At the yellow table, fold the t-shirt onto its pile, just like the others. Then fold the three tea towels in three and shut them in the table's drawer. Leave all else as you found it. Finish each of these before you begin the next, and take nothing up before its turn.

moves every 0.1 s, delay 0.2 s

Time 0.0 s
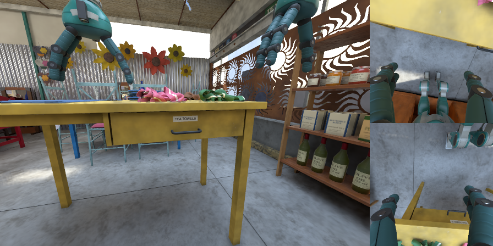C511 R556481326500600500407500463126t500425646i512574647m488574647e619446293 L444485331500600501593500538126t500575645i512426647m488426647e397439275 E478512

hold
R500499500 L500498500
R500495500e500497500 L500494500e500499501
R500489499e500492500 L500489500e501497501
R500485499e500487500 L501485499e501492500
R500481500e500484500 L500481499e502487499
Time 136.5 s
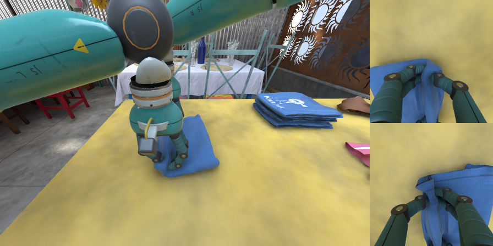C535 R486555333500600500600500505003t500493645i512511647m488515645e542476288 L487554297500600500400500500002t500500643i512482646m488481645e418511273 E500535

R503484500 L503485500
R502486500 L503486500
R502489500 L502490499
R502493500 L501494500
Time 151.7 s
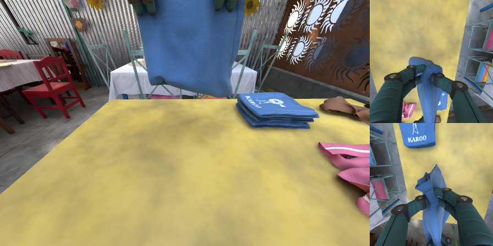C535 R518486330500599517500517401002t500493645i512510647m488514645e580429279 L481487330500598518499482598000t500500643i512483646m488482645e418447285 E500535

B499463500
B499462500
B500461500
B500461500
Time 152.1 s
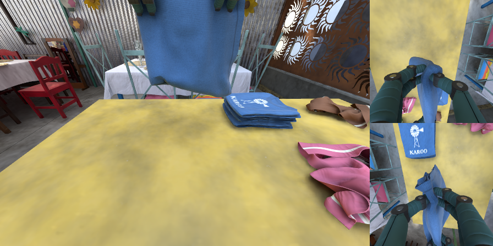C535 R518486330500599517500517401002t500493645i512510647m488514645e580429279 L481486330500598518499482598000t500500643i512483646m488482645e418447285 E500535

B500461500
B499461500
B499461501
B500462501
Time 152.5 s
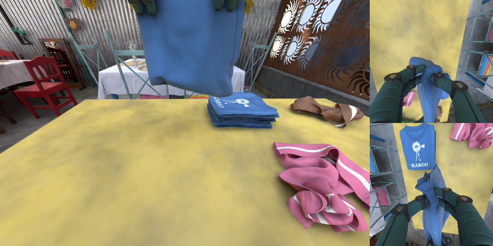C535 R518486330500599517500517401002t500493645i512510647m488514645e580429279 L481487330500598518499482598000t500500643i512483646m488482645e418447285 E500535

B500462500
B500463500
B499465500
B499466500
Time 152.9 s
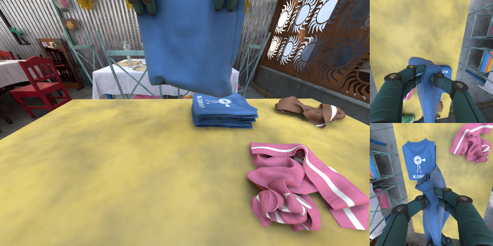C535 R518486330500599517500517401002t500493645i512510647m488514645e582429279 L481486330500598518499482598000t500500643i512483646m488482645e419447285 E500535

B500468500
B500470500
B500472500
B500474500
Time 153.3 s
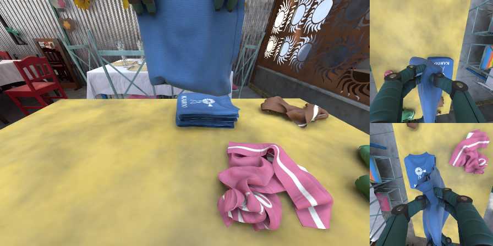C535 R518486330500599517500517401002t500493645i512510647m488514645e582429279 L481486330500598518500482598000t500500643i512483646m488482645e419447285 E500535

B500477501
B499479501
B499482500
B500485500
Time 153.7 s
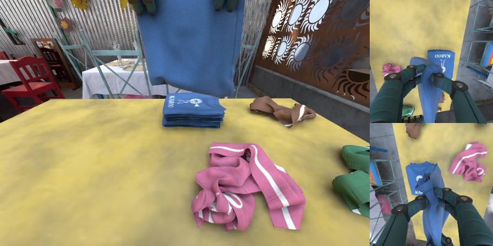C535 R518486330500599517500517401002t500493645i512510647m488514645e580429279 L481486330500598518500482598000t500500643i512483646m488482645e417447285 E500535

B500489500
B500492500
B500494500
hold
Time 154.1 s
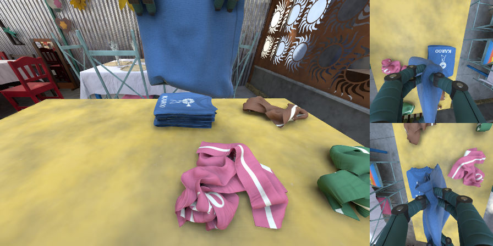C535 R518486330500599517500517401002t500493645i512510647m488514645e580429279 L481486330500598518499482598000t500500643i512483646m488482645e417447285 E500535

hold
hold
hold
hold
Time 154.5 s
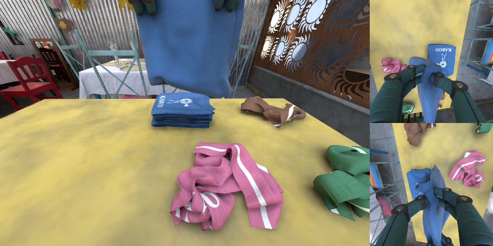C535 R518486330500599517500517401002t500493645i512510647m488514645e580429279 L481486330500598518499482598000t500500643i512483646m488482645e418447285 E500535

hold
hold
hold
hold
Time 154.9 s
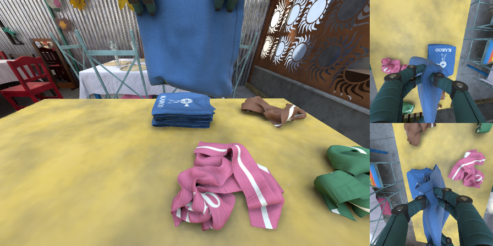C535 R518486330500599517500517401002t500493645i512510647m488514645e580429279 L481486330500598518500482598000t500500643i512483646m488482645e417447285 E500535

hold
hold
hold
hold
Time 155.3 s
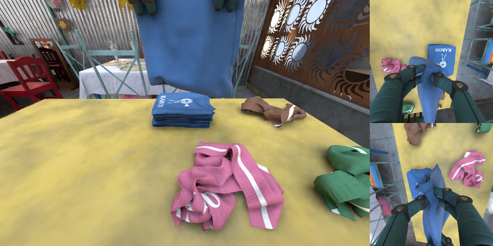C535 R518486330500599517500517401002t500493645i512510647m488514645e580429279 L481486330500598518499482598000t500500643i512483646m488482645e417447285 E500535

hold
hold
hold
hold
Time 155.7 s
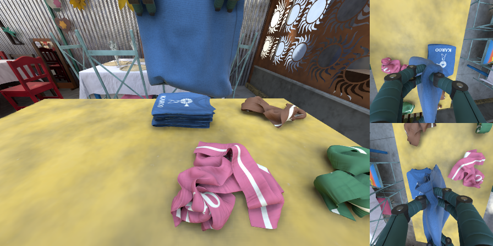C535 R518486330500599517500517401002t500493645i512510647m488514645e580429279 L481486330500598518499482598000t500500643i512483646m488482645e418447285 E500535

hold
hold
hold
hold
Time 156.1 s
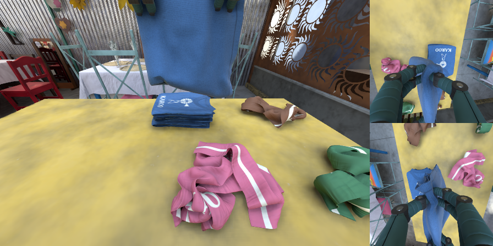C535 R518486330500599517500517401002t500493645i512510647m488514645e580429279 L481486330500598518499482598000t500500643i512483646m488482645e418447285 E500535

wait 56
R500500504501500500500 L500500504501500500500
R500500508503500500500 L499501508503500500500
R500501512504500500500 L499502512504500500500
R500501516505500500500 L498503516505500500500
R500502521507501500500 L498505521507501500500
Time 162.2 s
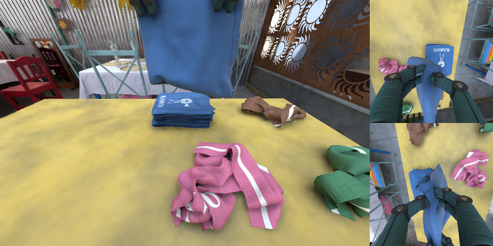C535 R518487334500598521500521402002t500493645i512510647m488514645e580429279 L481487334500598522499478598000t500500643i512483646m488482645e418447285 E500535

R499503524509501500500 L498506524509501500500
R499504525509500500500 L498507526509500500500
R500505525509500500500 L497508526509500500500
R500506525510500500500 L497509526509500500500
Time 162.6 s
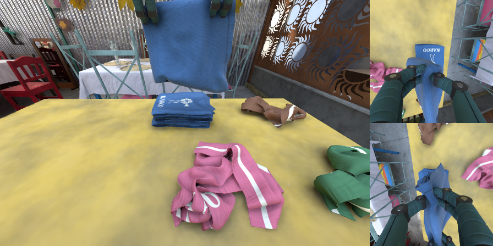C535 R518488343500595532500532405002t500493645i512510647m488514645e578431281 L480489343500595532500468595000t500500643i512483646m488482645e418449286 E500535

R499505525510500500500 L498510525510500500500
R499506525509500500500 L498510525510501500500
R499507525510501500500 L498511525510501500500
R499508524510501501500 L498512524509500500500
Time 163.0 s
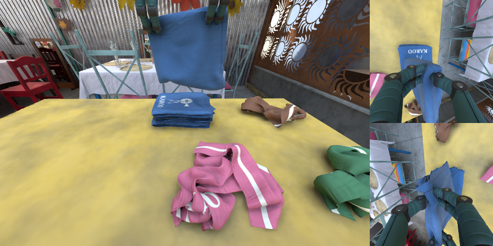C535 R517490355500590544500544410002t500493645i512510646m488514645e576434282 L479493355500589545500455589000t500500643i512483645m488482645e419452286 E500535

R499509524510500501500 L498513524509500500500
R500511524509500500500 L498514523510500500500
R499513523509500500500 L497516522510500500500
R499513522510500500500 L498517522510500500500
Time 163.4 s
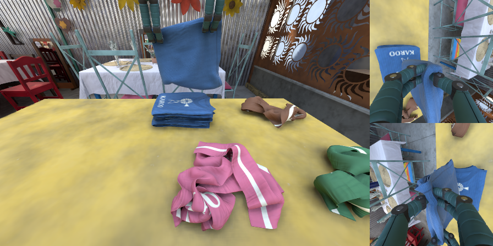C535 R517494365500583556500556417002t500493645i512510646m488514645e573438284 L478498365500582557501443582000t500500643i512483645m488482645e419457287 E500535

R500514521509500500500 L498517521509500499500
R500513518508501500500 L498515518507500500500
R499511514507501500500 L498513514506500500500
R500508510505500500500 L499510510505500500500
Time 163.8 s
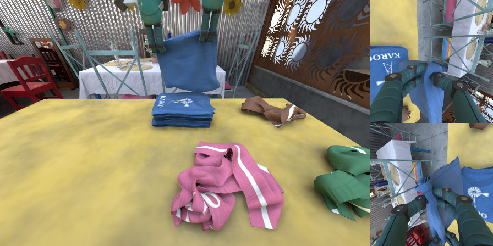C535 R516501375501574568500568426002t500493645i512510646m488514645e571443286 L478506375500574567501433574000t500500643i512483645m488482645e420462288 E500535

R500505507503500501500e497502501 L499508507504500500500
R501502504502500501500
R501500501501500500500 L499502501
hold
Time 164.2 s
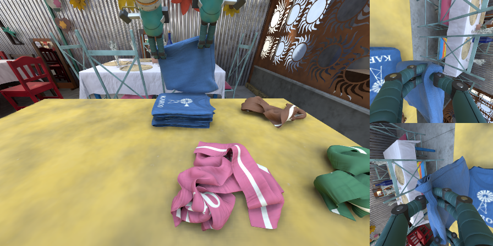C535 R516502378500571571500571429002t500493645i512510646m488514645e569445287 L478508378501571571501429571000t500500643i512483645m488482645e421465288 E500535

hold
R500500500
hold
hold
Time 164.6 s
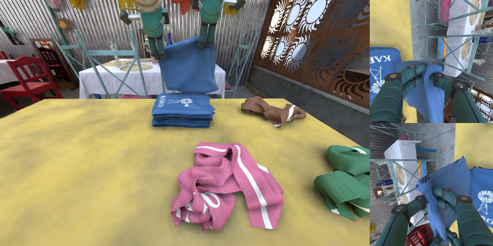C535 R516503378500571571500571429002t500493645i512510646m488514645e569445287 L478508378501571571501429571000t500500643i512483645m488482645e421465288 E500535

hold
hold
hold
hold
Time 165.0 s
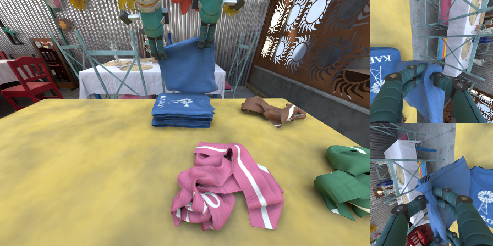C535 R516503378500571571500571429002t500493645i512510646m488514645e569445287 L478508378501571571501429571000t500500643i512483645m488482645e421465288 E500535

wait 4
R501500502 L499499502
R501500505 L499498505
R501501508 L500497508
R502502510 L500496510
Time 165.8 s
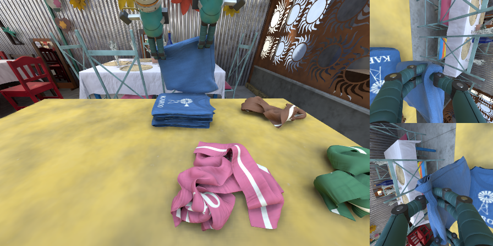C535 R516503379500571571500571429002t500493645i512510646m488514645e569445287 L477508380500571571501429571000t500500643i512483645m488482645e422465288 E500535

R502504512 L500497512
R502506513 L500498513
R502511510 L500502509
R501515505 L500507504
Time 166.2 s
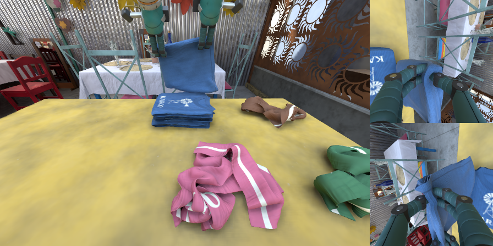C535 R517505384500571570500570429002t500493645i512510646m488514645e566449288 L477507385500571570500430571000t500500643i512483645m488482645e426465289 E500535

R501518501 L500512501
R500518499 L500515500
R500517497 L500515497501500500500
R500516494501501500500 L500514494
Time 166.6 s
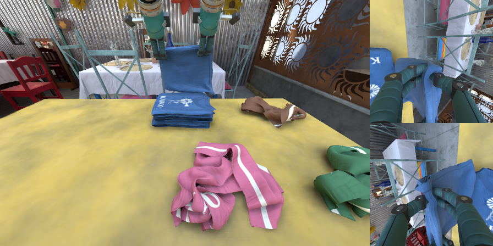C535 R517512385500571571500571429002t500493645i512510646m488514645e565453289 L477512385500571571501429571000t500500643i512483645m488482645e427467289 E500535

R501510490 L500510489501500500500
R501507485501500500500 L499507485501500500500
R500505483501500500500 L499505483501500500500
R500504483501500500500 L500504483501500500500
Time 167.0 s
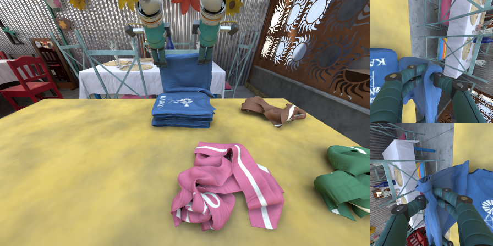C535 R517516381500570572500572430002t500493645i512510646m488514645e568453289 L478516381500570572500428570000t500500643i512483645m488482645e423470288 E500535

R500504483501500500500 L500504483501500500500
R501504483501500500500e509494498 L500505483501500500500
R500506483501500500500e507495498 L499506483501500500500
R501507484502500500500 L499507484502500500500
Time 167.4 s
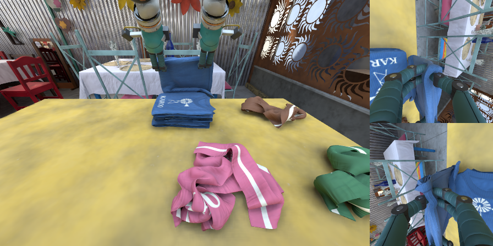C535 R517518372500568573500573432002t500493645i512510646m488514645e572451288 L478518373500568573500427568000t500500643i512483645m488482645e418471287 E500535

R501508485502500500500 L499507485502500500500e491501497
R500510485502500500500 L500509485502500500500
R500510486502501500500 L500508485503500500500
R500510486502501500500 L499510485502500500500
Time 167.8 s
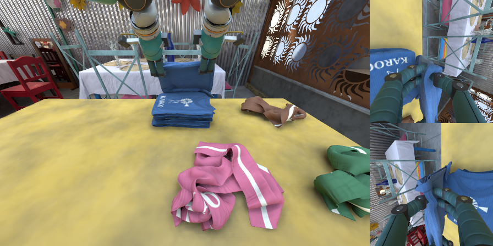C535 R517521366500566575500575434002t500493645i512510646m488514645e575452287 L478521367500566575500425566000t500500643i512483645m488482645e414472286 E500535

R501510485502500500500 L500510486502500500500
R501511485502500500500 L500511486502500500500
R501511486503500500500 L500511486502500500500
R500511487503500500500 L499510486503500500500
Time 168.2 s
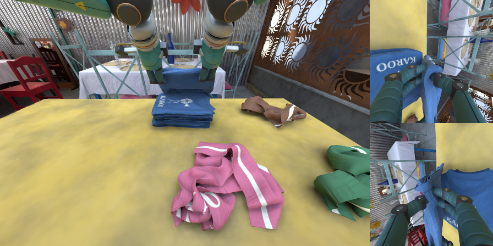C535 R517526359500563577500577437002t500493645i512510646m488514645e577454287 L478526360500563577500423563000t500500643i512483645m488482645e411475284 E500535

R500511487502500500500e501505500 L499510486503500500500
R500511486502500500500e500505500 L499511486502500500500
R500511486503500500500e501507500 L500511487502500500500
R501512486 L500512487503500500500
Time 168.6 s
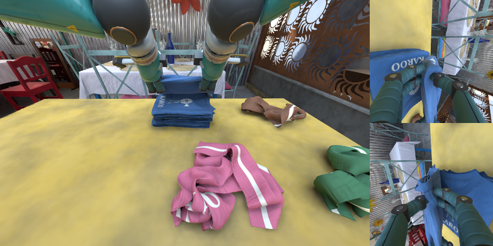C535 R517531354500560580500580440002t500493645i512510646m488513645e578457287 L477530354501560580500420560000t500500643i512483645m488482645e409479283 E500535

R501512487502501500500 L500512488503500500500
R501511488503501500500 L500511488502500500500
R500511489502500500500 L499510489502500500500
R500508492502500500500 L499508492e499502500
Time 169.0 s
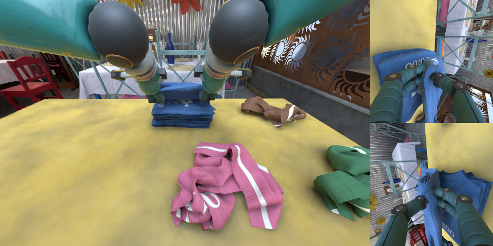C535 R517536348500558582500582442002t500493645i512510646m488513645e578462288 L478535348500557582500418557000t500500643i512483645m488482645e408484281 E500535

R500506494 L500506494501500500500e502495502
R501505496501500500500 L500504496501500500500e503491503
R501501498 Le502492502
L499502499
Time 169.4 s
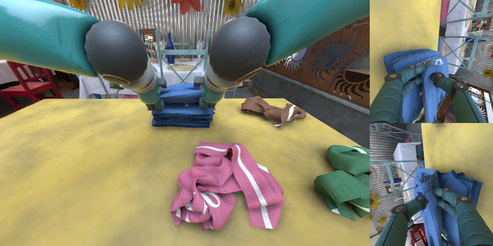C535 R517538346500556583500583444002t500493645i512510646m488513645e578464288 L478537346501556583500417556000t500500643i512483645m488482645e408483282 E500535

hold
hold
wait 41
R500500500497500500500 L499499501497500500500
R500499500494500500500 L499499501494500500500
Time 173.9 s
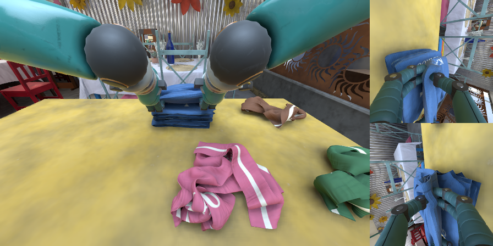C535 R517538345500556583500583444002t500493645i512510646m488513645e578465288 L477538346501556583500417556000t500500643i512483645m488482645e408482282 E500535

R501498501491500500500 L499498500491500501500
R501498501487500500500 L500499500487500501500
R501498500485500500500e499482499 L500499500485500500500
R500498500484500500500 L499498500484500500500
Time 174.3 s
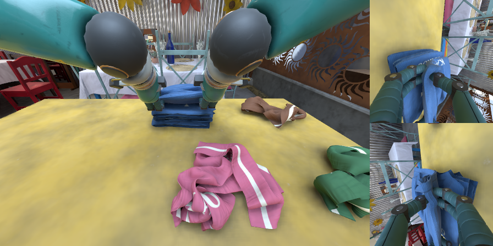C535 R517539345500564577500577436002t500493645i512510646m488513645e579461287 L477538346500564577501423564000t500500643i512483645m488482645e409478283 E500535

R500498500483500500500 L499498500483500500500
R500498500483500500500 L500498500483500500500
R501497501484500500500 L500499500483500500500
R500498501484500500500 L500498500483500500500
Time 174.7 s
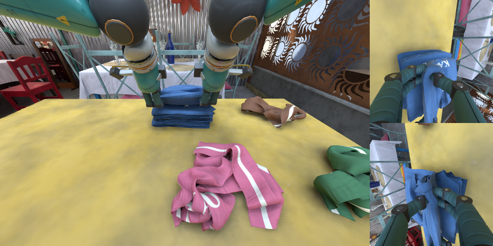C535 R517538345500581559500559419002t500493645i512510646m488514645e578455287 L477538346500580559500441580000t500500643i512483645m488482645e410474284 E500535

R500498501483500500500 L500499500483500500500
R500499501483500500500 L500499500484500500500
R500499500484500500500 L500498501484500500500i500518493
R500499500486500501500 L499499500485500500500
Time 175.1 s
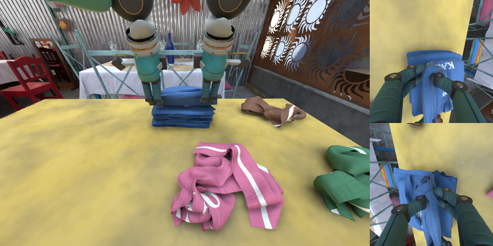C535 R517538344501593538500538407002t500493645i512510647m488514645e575455288 L477538345500592538500462592000t500500643i512483646m488482645e415471286 E500535

R500499500489500501500 L500499500489501500500
R501499500492500500500 L500499500492501500500
R500499500496500500500
hold
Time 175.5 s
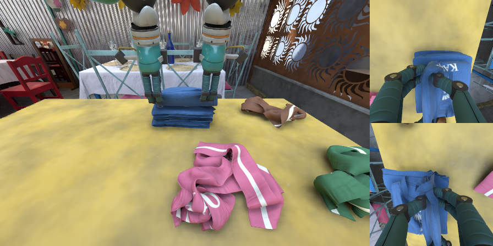C535 R517538344500598519499519402002t500494645i512511647m488514645e572457289 L477537345500598519500481598000t500499643i512483646m488481645e420471287 E500535

R500500500
hold
L500500500499500500500
R500499501
R500497502 L500497502500500500500
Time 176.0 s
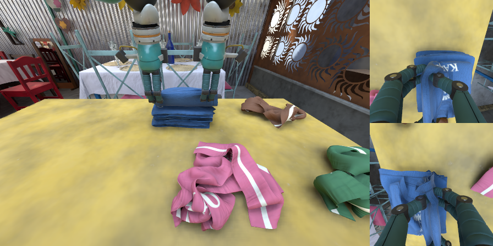C535 R517538344500598518499518402002t500494645i512511647m488514645e572457289 L477537345500598518500482598000t500499643i512483646m488481645e420471287 E500535

R500494504 L500495504
R500491507 L500491507
R500488509 L499489509501500500500
R501484510501500500500 L500485510
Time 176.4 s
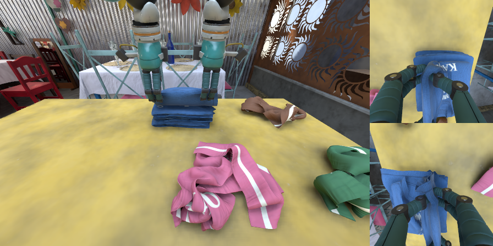C535 R517536345500598518499518402002t500494645i512511647m488514645e571457289 L477536346500598517500483598000t500499643i512483646m488481645e421470288 E500535

R501482511 L500482511501500500500
R501480512501500500500 L500480511
R500479511501500500500 L499480511501500500500
R500478509502500500500 L499479510502500500500
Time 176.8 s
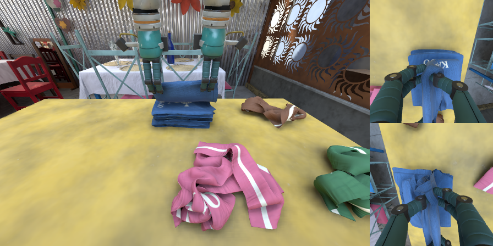C535 R517528350500598519499519402002t500494645i512511647m488514645e569454289 L477528351500598519500481598000t500499643i512483646m488481645e423467288 E500535

R500478507 L500478508
R501478506501500500500 L500478506501500500500
R501478505501500500500 L501478504
R501477504501500500500 L500478503501500500500
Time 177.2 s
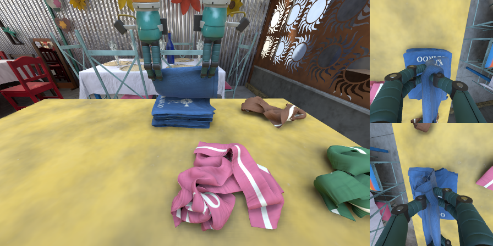C535 R517519354500598521500521402002t500494645i512511647m488514645e568450288 L478518354500598521500479598000t500499643i512483646m488481645e425462289 E500535

R501477504501500500500 L501477503502500500500
R501477504501500500500 L501477503
R501477503501500500500 L501476503501500500500
R500476503 L500477502
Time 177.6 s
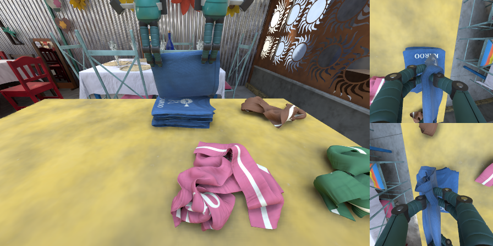C535 R517510355500598522500522402002t500494645i512511647m488514645e567446288 L478510356500597523500477597000t500499643i512483646m488481645e426457289 E500535

R501477501501500499500 L500477501501500500500
R500478498500500500500 L500478498500500500500
R500479494499500500500 L501478494499500500500
R501482488498500500500e503485495 L501482488498500501500
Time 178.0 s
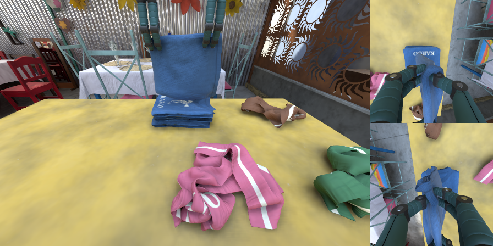C535 R517500356500597524500524403002t500494645i512511647m488514645e567441286 L478500356500597524500476597000t500499643i512483646m488481645e428452288 E500535

R501485483497500500500e507485495 L501485484497500500500
R501487480497500500500 L501487481497500500500e492490497
R501491480 L501491480
R501490482499500500500 L502491482499500500500
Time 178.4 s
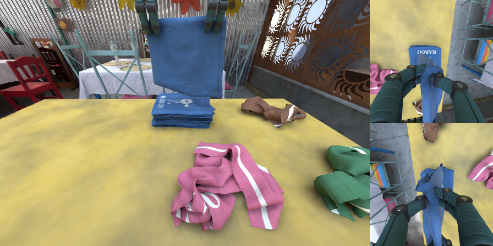C535 R517492350500598520500520402002t500494645i512511647m488514645e570436284 L479492351500598520500480598000t500499643i512483646m488481645e425448287 E500535

R501495485498500500500 L502495484498500500500
R500497489 L501497489
R499498492499500500500 L500498493499501500500
R500498496499500500500 L500499496
